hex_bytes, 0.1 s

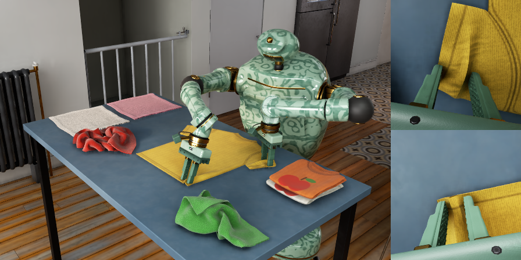R -24 736 1284, -27 94 -22, -65 -1 76, 23. L 271 738 1425, -1 100 0, -34 0 94, 37. Base. Camera 1553, 0 40 92, 100 0 0

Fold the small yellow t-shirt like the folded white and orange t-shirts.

801811801800800800D327FF81C806800800800C18800800800
